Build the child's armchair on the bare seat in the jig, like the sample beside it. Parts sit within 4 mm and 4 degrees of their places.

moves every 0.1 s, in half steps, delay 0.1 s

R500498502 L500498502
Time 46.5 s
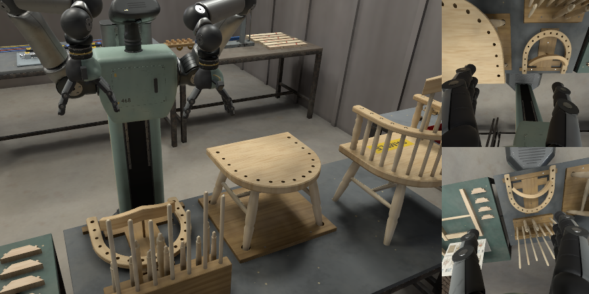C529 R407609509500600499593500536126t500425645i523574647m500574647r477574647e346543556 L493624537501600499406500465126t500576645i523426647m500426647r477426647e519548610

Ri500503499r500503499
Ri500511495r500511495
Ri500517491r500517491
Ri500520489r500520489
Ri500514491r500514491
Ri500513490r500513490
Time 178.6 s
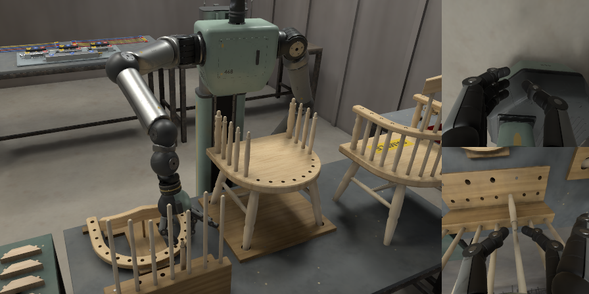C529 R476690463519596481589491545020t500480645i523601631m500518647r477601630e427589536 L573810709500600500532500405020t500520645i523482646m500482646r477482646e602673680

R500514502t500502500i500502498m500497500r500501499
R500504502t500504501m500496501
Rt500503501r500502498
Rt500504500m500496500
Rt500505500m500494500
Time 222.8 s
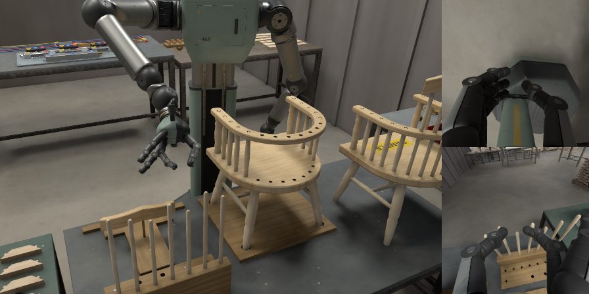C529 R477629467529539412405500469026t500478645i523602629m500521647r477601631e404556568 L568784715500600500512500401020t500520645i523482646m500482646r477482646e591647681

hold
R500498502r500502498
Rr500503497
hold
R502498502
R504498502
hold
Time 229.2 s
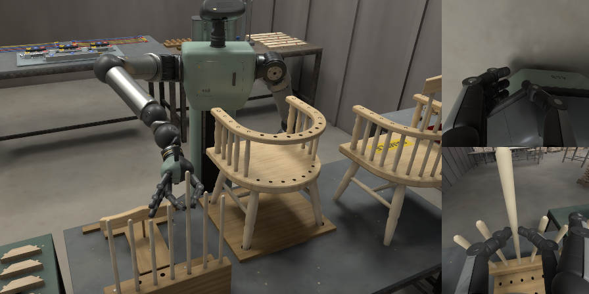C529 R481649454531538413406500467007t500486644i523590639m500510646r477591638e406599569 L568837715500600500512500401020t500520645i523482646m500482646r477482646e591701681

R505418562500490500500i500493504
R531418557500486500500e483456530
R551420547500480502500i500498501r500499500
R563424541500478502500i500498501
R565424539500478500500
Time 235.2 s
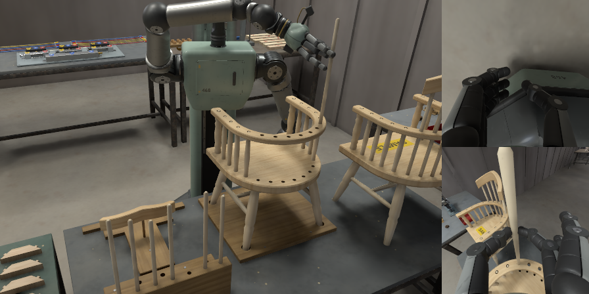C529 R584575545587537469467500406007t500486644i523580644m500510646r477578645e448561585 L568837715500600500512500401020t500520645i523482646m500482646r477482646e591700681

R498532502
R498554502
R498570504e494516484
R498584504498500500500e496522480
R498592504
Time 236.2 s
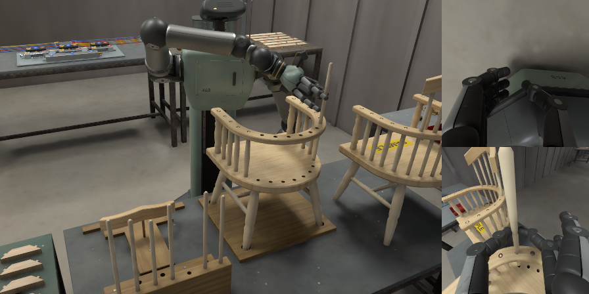C529 R585609546587537469466499406007t500486644i523580644m500510646r477578645e446571575 L568837715500600500512500401020t500520645i523482646m500482646r477482646e591700681

hold
hold
R498506502
R498516502
R498522502
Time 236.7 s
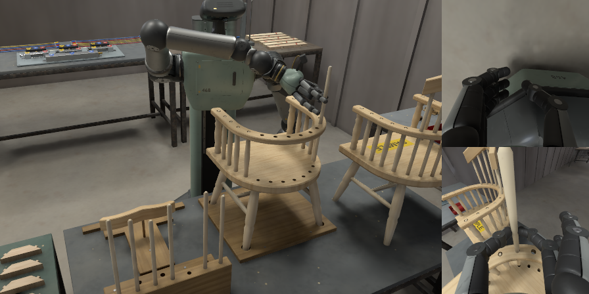C529 R585612546587537469467499406007t500486644i523580644m500510646r477578645e447573575 L568837715500600500512500401020t500520645i523482646m500482646r477482646e591700681

R498520502
R498520502
R498518502
R498512502
hold
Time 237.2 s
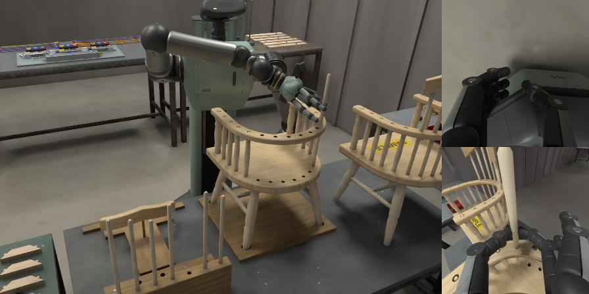C529 R585618546587537469467499406007t500486644i523580644m500510646r477578645e447575573 L568837715500600500512500401020t500520645i523482646m500482646r477482646e591700681

R496498502
hold
hold
R498504502
R498512502t500506498m500490496
R498516502t500502500m500497499
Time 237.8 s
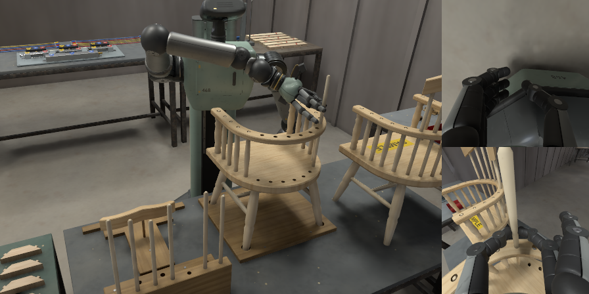C529 R585619546587537469466499406007t500486644i523580644m500510646r477578645e447576572 L568837715500600500512500401020t500520645i523482646m500482646r477482646e591700681

R498514502t500499500m500501500
hold
Rt500499500m500501500
Rt500499500
Rt500497500m500503500
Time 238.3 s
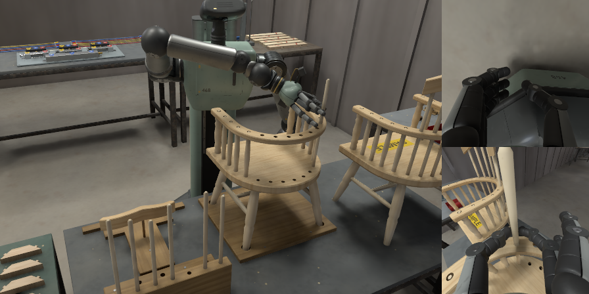C529 R585622546587537469467499406010t500484645i523580644m500513647r477578645e448577572 L568837715500600500512500401020t500520645i523482646m500482646r477482646e591700681

Rt500493500i500507496m500508500r500508496
R496496502t500494500i500513492m500507500r500514492
R482494508t500496500i500514492m500505500r500514492
R462494513t500499500i500513491r500513491
R440492513500504500500i500511492r500510493e450484509
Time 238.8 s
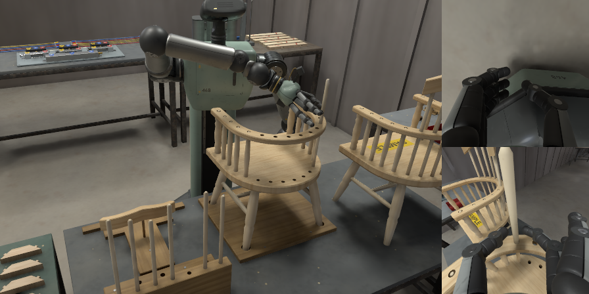C529 R582621547587537469466499406023t500479645i523592637m500519647r477590638e446577572 L568837715500600500512500401020t500520645i523482646m500482646r477482646e591700681

R424490508500508500500i500508493r500508495e436482513
R412492492500512500500r500505497e430488513
R408494474500518500500i500503497r500505496e430490515
R407496464500522500500e434492517
R405496462500522500500r500504497e434494521
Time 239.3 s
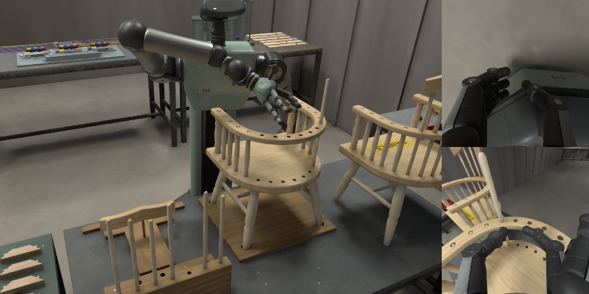C529 R560620544583537458456499410023t500479645i523602630m500520647r477600632e429573575 L568837715500600500512500401020t500520645i523482646m500482646r477482646e591700681

R407496462500522500500
R407496462500524500500r500503497
R407496462500524500500r500501499
R407496462500522500500
R405496462500522502500e443502529
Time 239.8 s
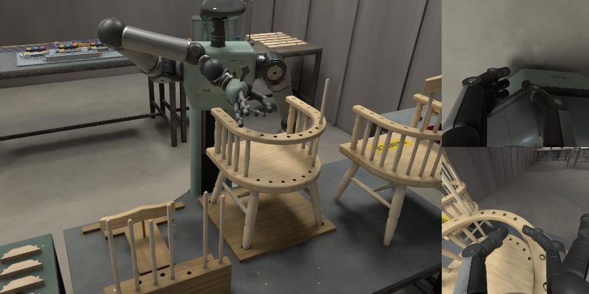C529 R537619534574537443439500421023t500479645i523602629m500520647r477603629e410573580 L568837715500600500512500401020t500520645i523482646m500482646r477482646e591700681

R407498462500524502500e449500531
R411500460500524500500e453506525
R411506456500524500500e456514521
R419522452500522500500e466518511
R431538447500522500500
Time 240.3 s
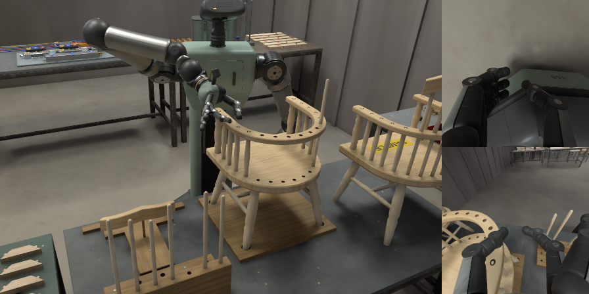C529 R509620520558537427422500437023t500479645i523602629m500520647r477603629e396576588 L568837715500600500512500401020t500520645i523482646m500482646r477482646e591700681

R451556443500520500500
R469570441500518500500
R483578444500516500500
R493582446500512500500
R497582446500512500500e533536459
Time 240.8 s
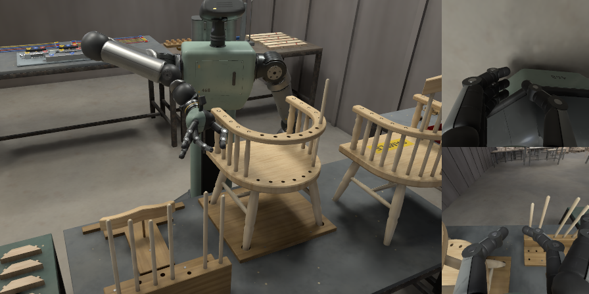C529 R499639503545537419412500452023t500479645i523602629m500520647r477603629e395585582 L568837715500600500512500401020t500520645i523482646m500482646r477482646e591700681

R497584446500512500500e539536459
R497584446498512500500
R495582446498512500500
R497582446500512500500
R499582448500510500500
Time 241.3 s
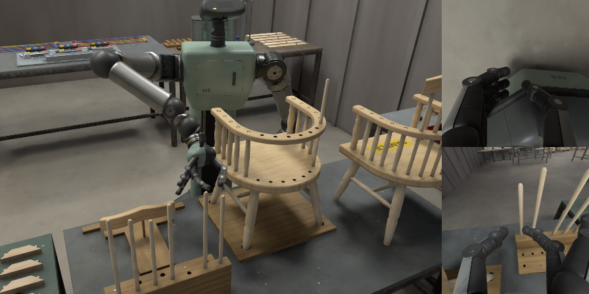C529 R498660489536537415408500461023t500479645i523602629m500520647r477603629e404596571 L568837715500600500512500401020t500520645i523482646m500482646r477482646e591700681

R503574450500508500500
R507566452500506500500
R511546464
R508530476
R504512488
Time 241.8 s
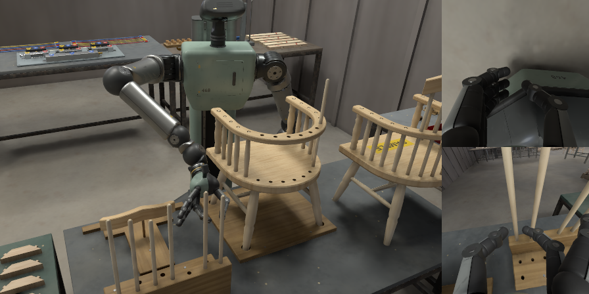C529 R499679475531538413406500467023t500479645i523602629m500520647r477603629e415608563 L568837715500600500512500401020t500520645i523482646m500482646r477482646e591700681

hold
hold
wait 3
R500498500
hold
hold
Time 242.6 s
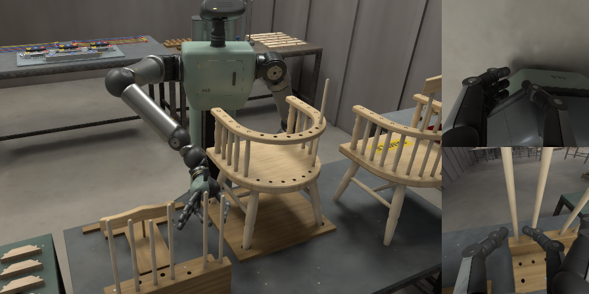C529 R500681473531538413406500467023t500479645i523602629m500520647r477603629e417610563 L568837715500600500512500401020t500520645i523482646m500482646r477482646e591700681

hold
R504498490
R508498478t500502500m500498500
R511500470t500503499i500500501m500496498r500499501
R513500468498500500500t500506498i500497503m500491497r500496504
R511498472t500501500i500500501m500499500r500499500
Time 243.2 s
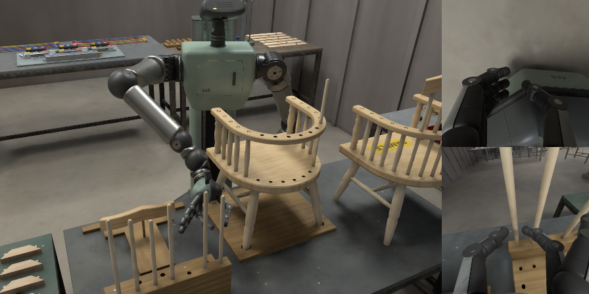C529 R502681469531538413406500467021t500480645i523603629m500518646r477603629e420611562 L568837715500600500512500401020t500520645i523482646m500482646r477482646e591700681

R508498478t500503499i500498501m500496499r500499501
R504496488t500499501i500502498m500503502r500502498
Rt500503501m500498501
Rm500498501r500501499
Rt500504500m500496500
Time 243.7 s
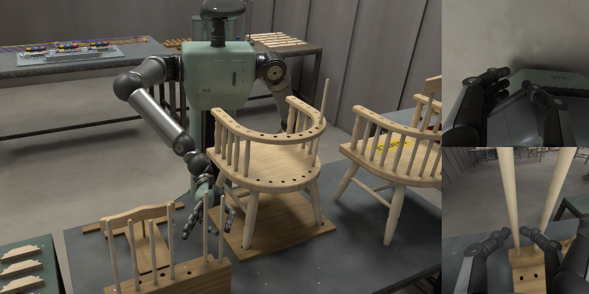C529 R504681464531537412406500467015t500482644i523602630m500515646r477602630e424613561 L568837715500600500512500401020t500520645i523482646m500482646r477482646e591700681

Rt500505500m500495500
Rt500505500
Rt500501499m500498499
R498494502t500503498i500497502m500493497r500498502
R498472502t500506497i500494505m500488494r500494505
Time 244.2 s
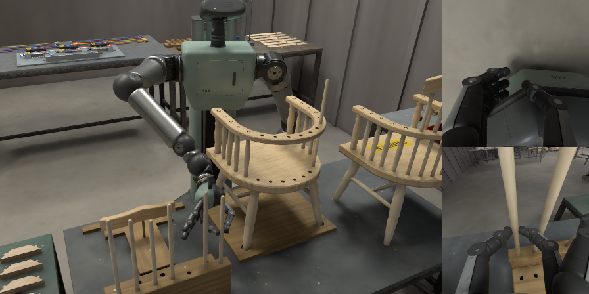C529 R504681464531537412406500467009t500486645i523603629m500512647r477602629e424613561 L568837715500600500512500401020t500520645i523482646m500482646r477482646e591700681

R500446502t500508497i500494505m500487495
R500418502i500494505m500488495r500494505
R498398500t500508497i500494505r500494505
R498388502i500493505r500493505e492440516
R496388506i500493504r500493505
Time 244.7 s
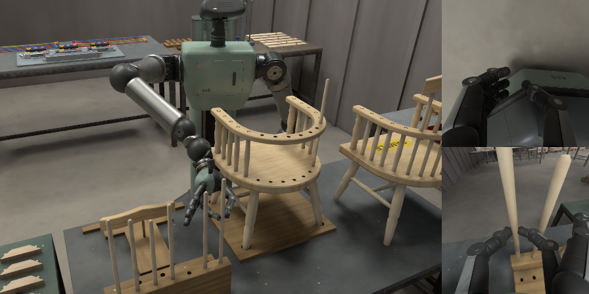C529 R504665464531537412406500467007t500486645i523595635m500511646r477596635e421604563 L568837715500600500512500401020t500520645i523482646m500482646r477482646e591700681

R487398526i500493504
R481410548i500493504r500494503
R487416558500494500500i500493504
R503412558500486500500i500493504r500496502
R525412549502476500500i500493503r500494503
